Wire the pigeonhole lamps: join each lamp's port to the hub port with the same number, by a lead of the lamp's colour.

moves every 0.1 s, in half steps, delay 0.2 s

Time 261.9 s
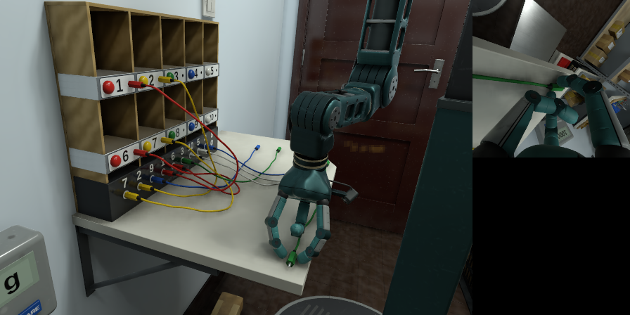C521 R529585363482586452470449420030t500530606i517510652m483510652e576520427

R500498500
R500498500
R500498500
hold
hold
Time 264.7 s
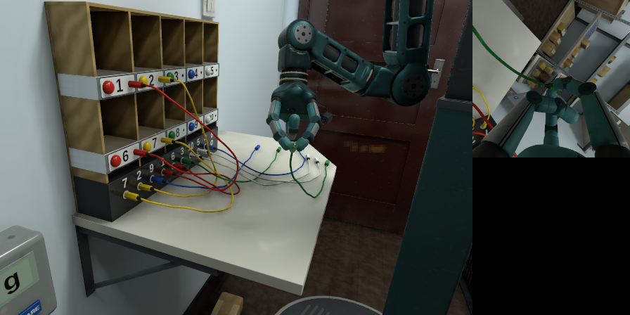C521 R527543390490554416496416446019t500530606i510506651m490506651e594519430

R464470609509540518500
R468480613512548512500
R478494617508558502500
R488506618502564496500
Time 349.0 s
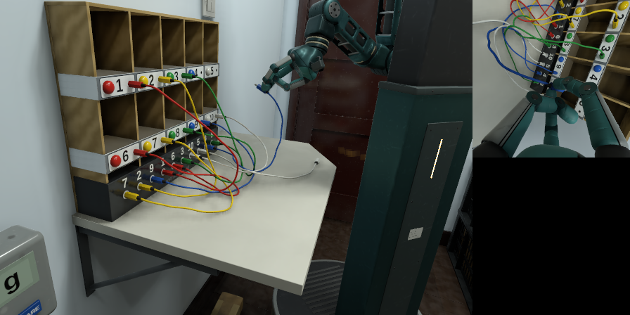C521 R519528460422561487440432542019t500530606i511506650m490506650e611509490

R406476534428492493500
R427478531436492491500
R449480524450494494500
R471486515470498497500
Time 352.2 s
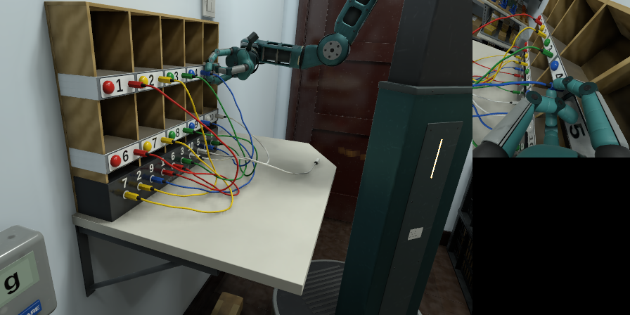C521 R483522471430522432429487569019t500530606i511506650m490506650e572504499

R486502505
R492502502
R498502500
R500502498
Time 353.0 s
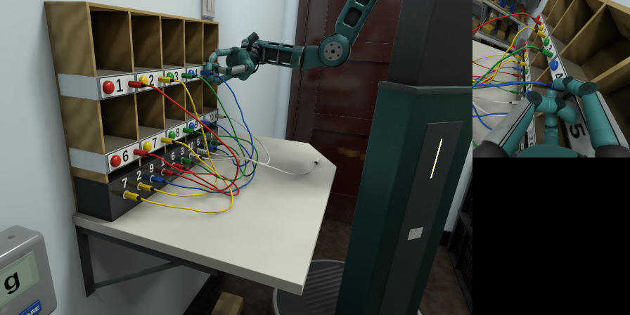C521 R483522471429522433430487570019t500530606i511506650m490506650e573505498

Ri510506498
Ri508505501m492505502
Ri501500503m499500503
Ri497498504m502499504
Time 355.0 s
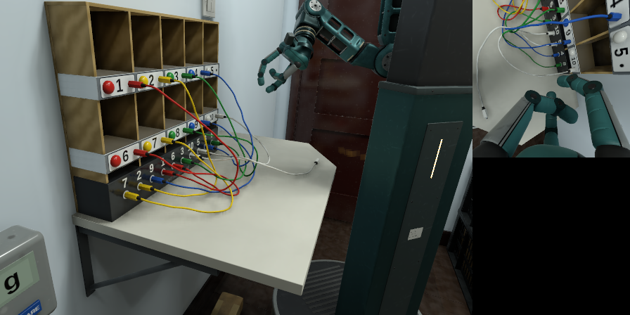C521 R527530477442581496461476589030t500530606i517510652m482510652e610510486

R587566478526520459500
R572588495532528459500
R554602512533542467500
R537608524535556477500
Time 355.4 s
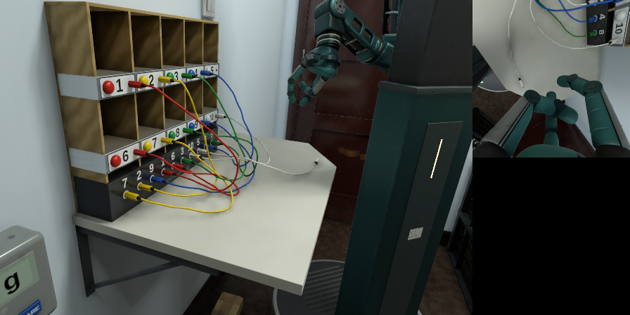C521 R549541472469593521468469589031t500530606i517510652m482510652e619508492

R531600525529564487500
R529586521522570493500
R529570515514572497500
R530556507508570498500
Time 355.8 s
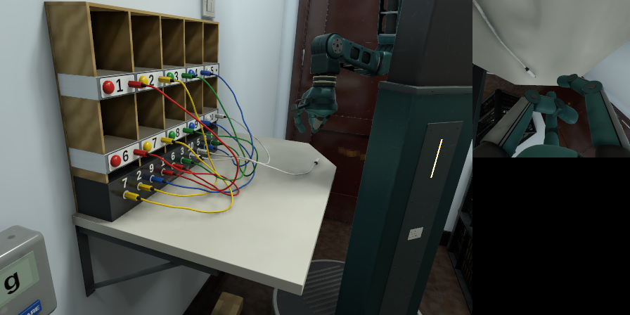C521 R558564477499587550500450587030t500530606i517510652m482510652e616508496

R526540501504558498500
R518526501502544500500
R510514500500524500500
R504504500500508500500
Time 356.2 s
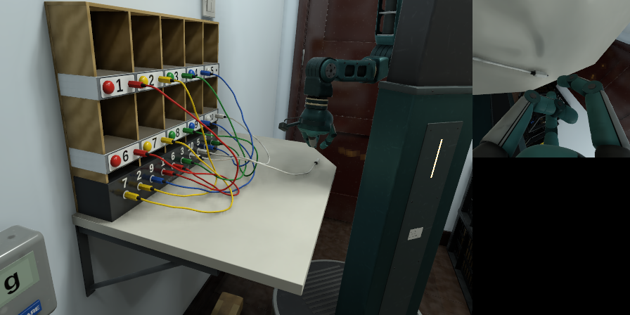C521 R564575479526583550538444574030t500530606i517510652m482510652e614509494

hold
hold
R496516492496510504500
R495532484492518506500
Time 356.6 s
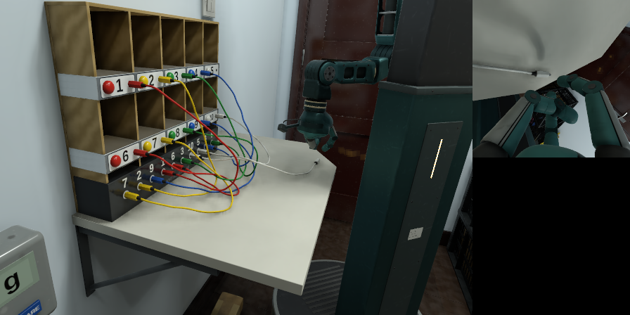C521 R565576479529583548543444571031t500530606i517510652m482510652e614509494

R497540486492514504500
R498538494496506502500
R498528498
R500516500
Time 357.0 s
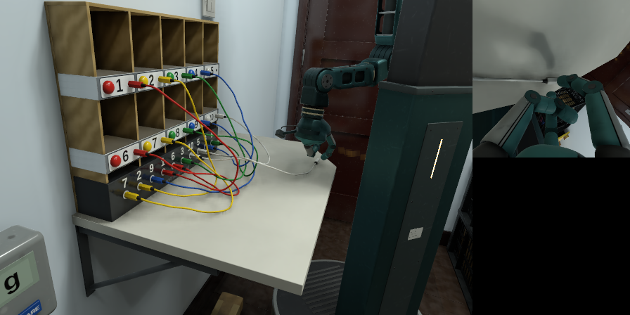C521 R565583476531585541551448569030t500530606i517510652m482510652e613509494

hold
R500502500
Rm501499500
Ri499499501
hold
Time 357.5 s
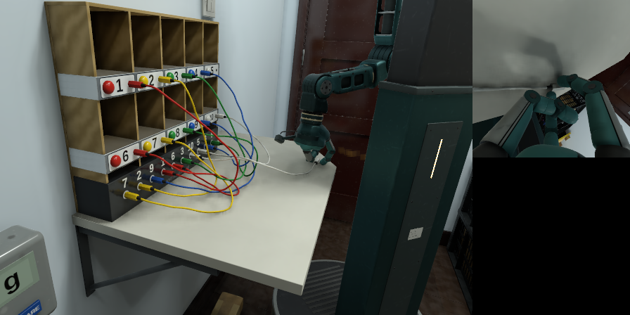C521 R564586476531586541551448568030t500530606i517510652m483510652e612509493

R500500500
R500498500i498499501m502499501
Rm501500500
Ri499499500m499500500
Ri500500498
Ri500500497
Ri492496498m509495500
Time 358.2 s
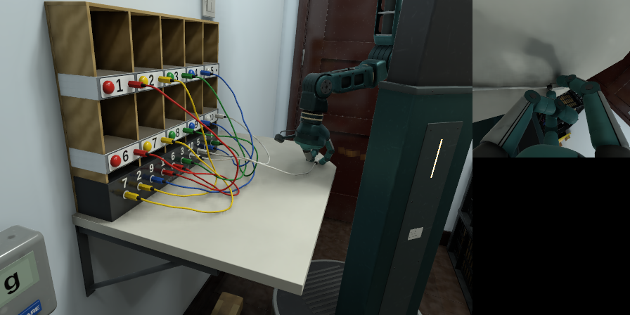C521 R564585476531586541552448568028t500530606i516509654m484509653e612509493

Ri479488486m522488486
Ri479488487m522488487
Ri479488485m521488485
Ri480488485m521488485
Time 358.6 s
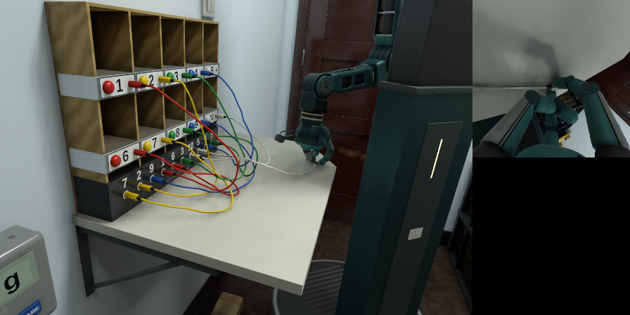C521 R564585476531586541551448569021t500530606i511506651m488507652e612509493

hold
hold
hold
hold
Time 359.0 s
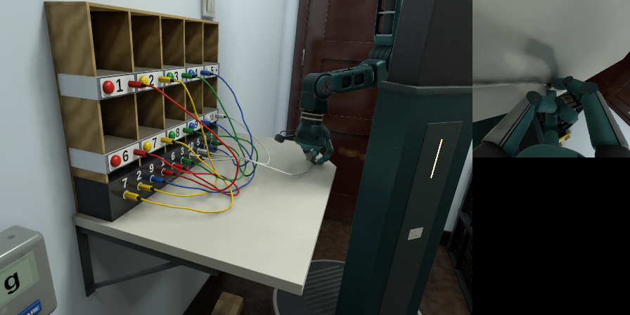C521 R564585476531586541551448569019t500530606i511506650m490506650e612509493

hold
R500498500
R500494500
R500478500
R498462500502494502500
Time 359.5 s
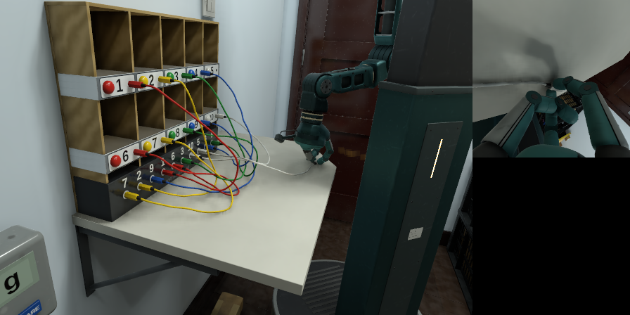C521 R564585476531586541551448569019t500530606i511506650m490506650e612509493

R486456493506472504500
R475454487510448506500
R465444484514432509500
R464432492520428509500
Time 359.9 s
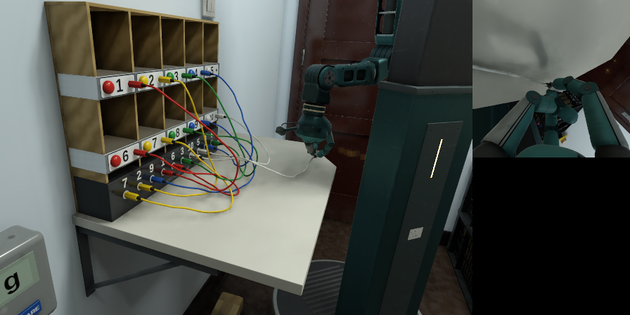C521 R563578476526585545546448572019t500530606i511506650m490506650e613509494

R475418517526432505500
R486408543530438499500
R482402555528440497500
R470400555522442499500
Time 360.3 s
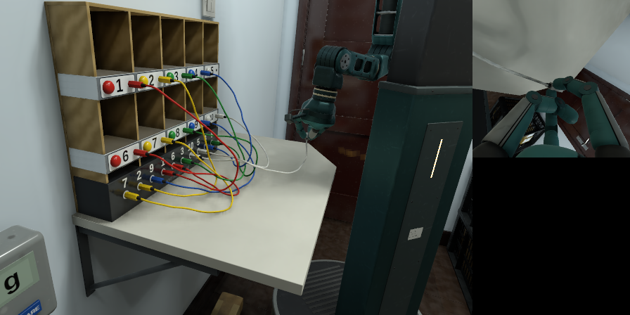C521 R555563476492578562509439579019t500530606i511506650m490506650e612509496

R446408534508438502500
R426418509494432506500
R418430492481432513500
R419442484473434519500
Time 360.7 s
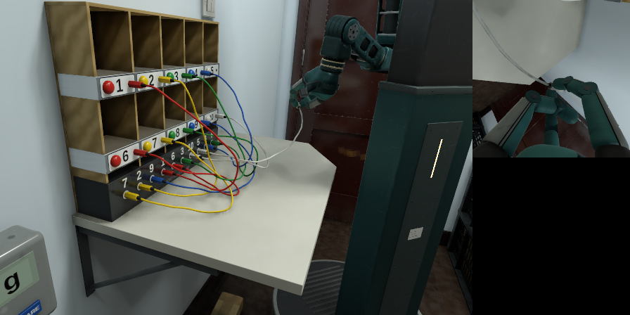C521 R547542485462569561476429566019t500530606i511506650m490506650e616508498

R421454483467438525500
R422462489461444528500
R426472505453458528500
R429482517449470526500
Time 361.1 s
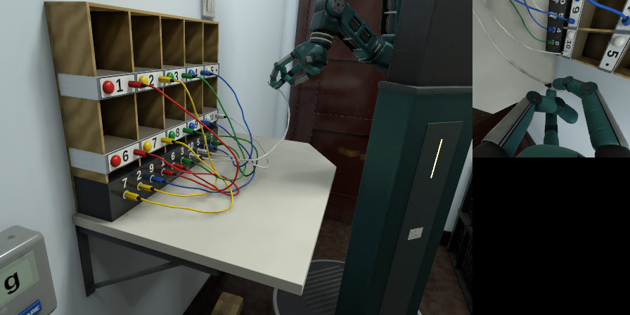C521 R529529482432570520453436561019t500530606i511506650m490506650e617508490

R431488523443478526500
R433490529435480523500
R439488531431482521500
R445486532431486519500
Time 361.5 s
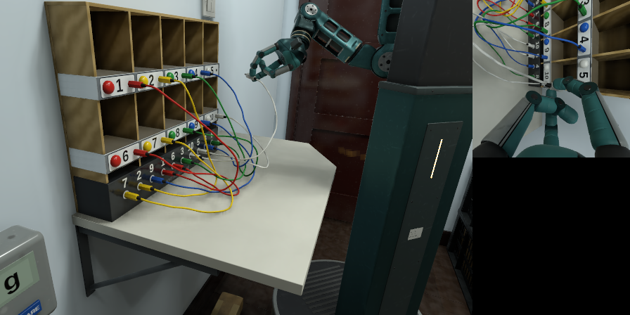C521 R513524483419554477448452570019t500530606i511506650m490506650e606510485

R457486526441488515500
R469488519456492510500
R484492509474496505500
R496498504490498502500
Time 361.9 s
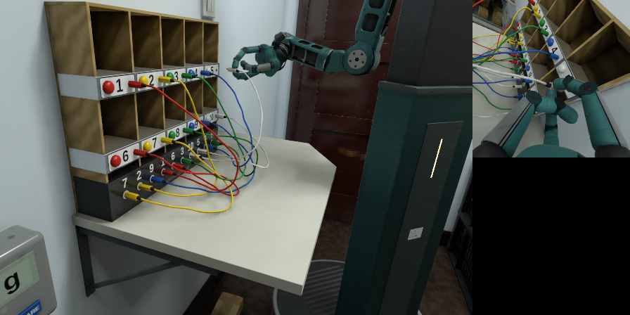C521 R500520489418523447443482580019t500530606i511506650m490506650e591509495

R500500500
hold
hold
R492510502496500502500
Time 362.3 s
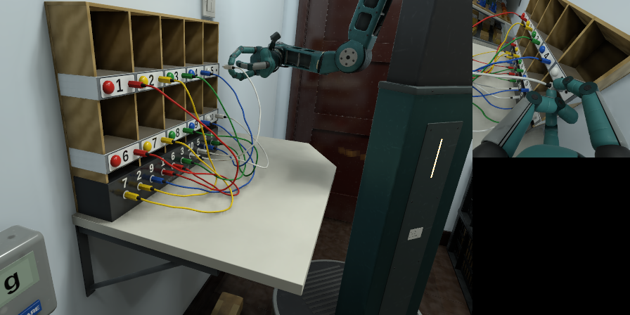C521 R498519490419514443442490581019t500530606i511506650m490506650e588508498

R480524503490498510500
R478524505490498510500
R482510507494500506500
R486502505
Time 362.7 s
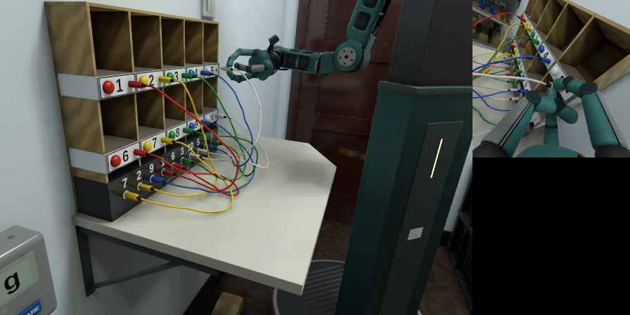C521 R496521490419509442442491581019t500530606i511506650m490506650e586508499

R490500504
R492500504
R492500506
R494500508
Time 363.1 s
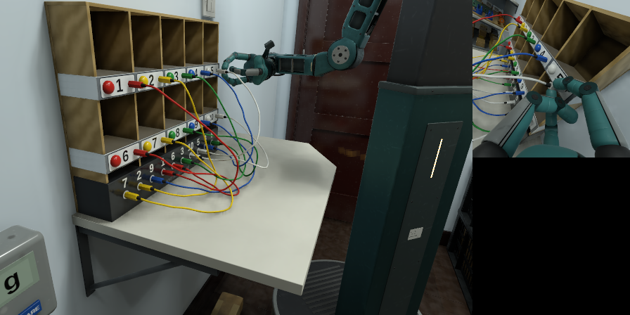C521 R493522491419505442442492581019t500530606i511506650m490506650e583507501

hold
R494500510
R495500512
hold
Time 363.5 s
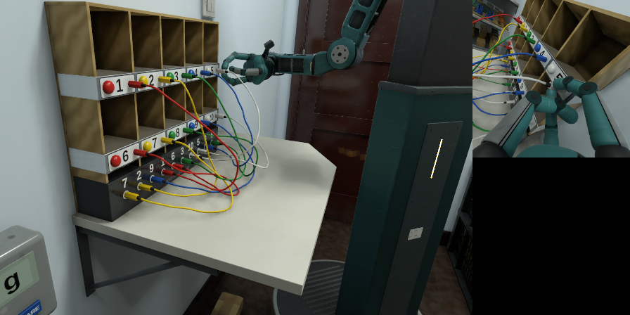C521 R493522491419506442441492581019t500530606i511506650m490506650e582507501

R496500510
R494500510
hold
hold
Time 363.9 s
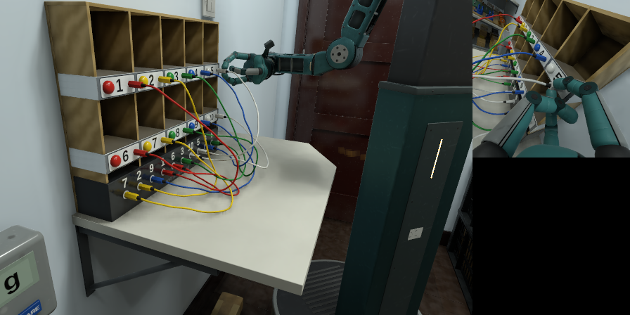C521 R493522492419506441441492580019t500530606i511506650m490506650e582507502

hold
hold
hold
hold
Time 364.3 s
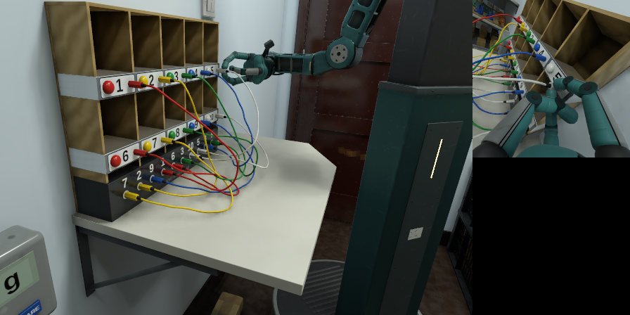C521 R493522492419506441441492580020t500530606i511506650m490506650e581506502

R492500510
R489500512
R489500512
R489500512
R487500511
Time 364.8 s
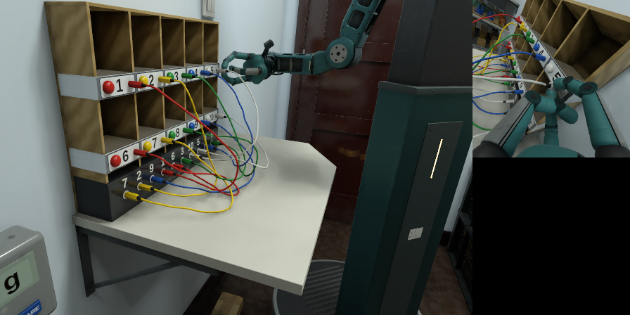C521 R493522493419506441441492580020t500530606i511506650m490506650e581506502

hold
hold
hold
R487502515
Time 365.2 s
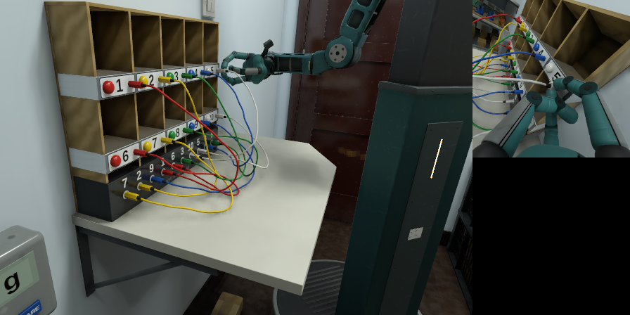C521 R493522493420506441441492580020t500530606i511506650m490506650e581506503

R487500517
R485500517
R483498513
R481498513
R479500513
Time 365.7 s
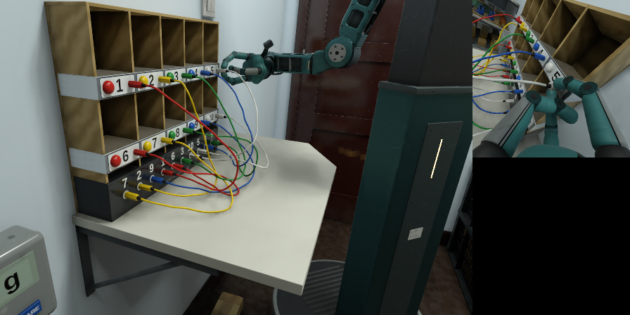C521 R493522493420506441440492580020t500530606i511506650m490506650e580506503

R477502513
R477502515
R479502517
R483502515
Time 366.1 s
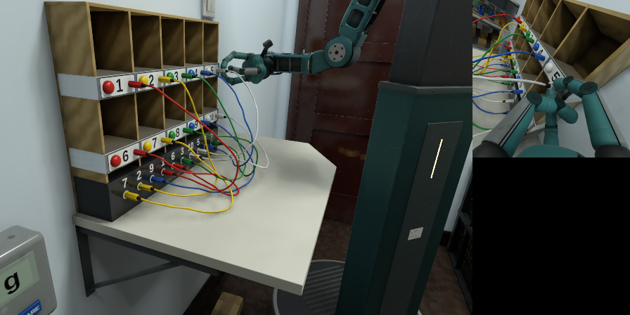C521 R492522493420506441440492580020t500530606i511506650m490506650e579506504

hold
R489500512
R498500506
R504500500
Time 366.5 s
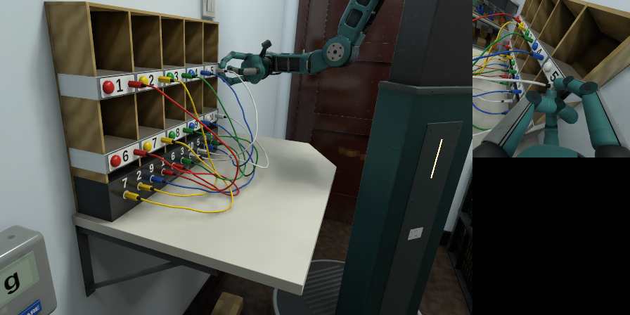C521 R492522494420505441440492580020t500530606i511507650m490506650e579505504

R506500500
R506500500
hold
hold
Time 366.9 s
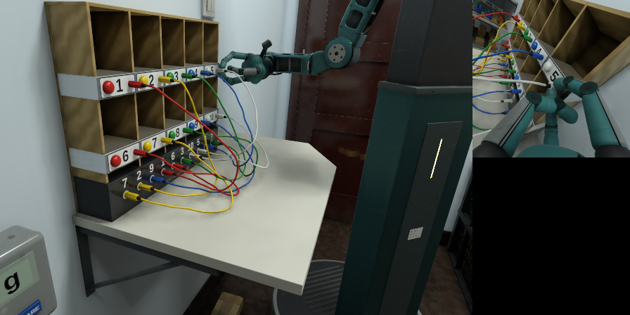C521 R492522494419506442441492581020t500530606i511507650m490506650e581506503

Ri510506500m489506499
Ri510506498
Ri510506498m489506498
Ri507504501m492505501
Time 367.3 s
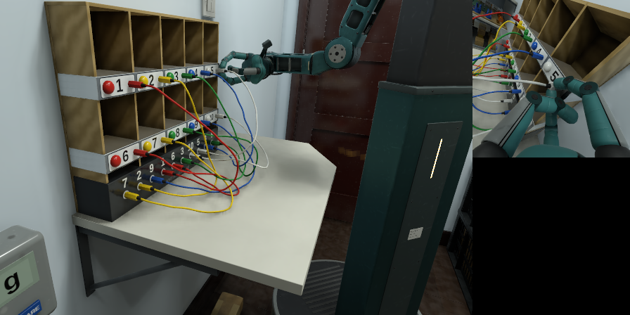C521 R492522493419506442442492581021t500530606i512507650m490506650e581506503

Ri500500503m499500503
Ri497498504m502499504
Rm504498503
Ri497498501
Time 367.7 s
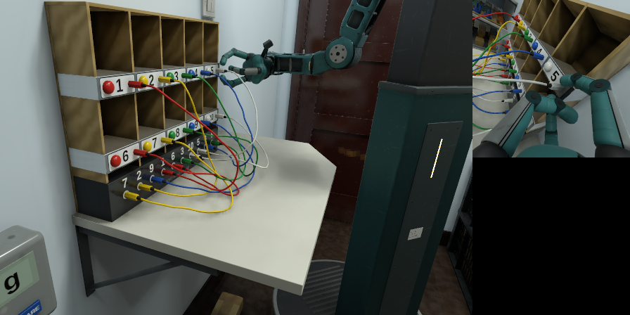C521 R492522494419506442442492581037t500530606i522513650m479512650e581506502

Ri498499500
hold
hold
R512498491498500496500
R523498483496500494500
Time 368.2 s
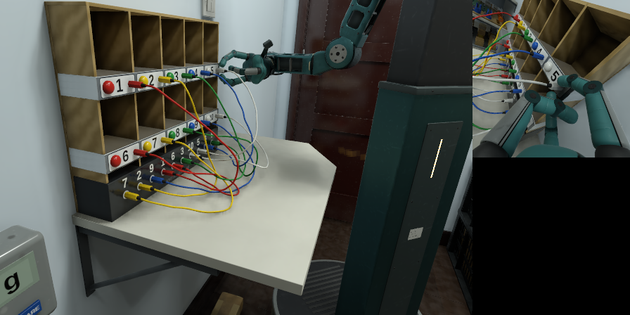C521 R492522494419506442442492581031t500530606i518510652m482510653e581506502

R519498487
hold
hold
hold
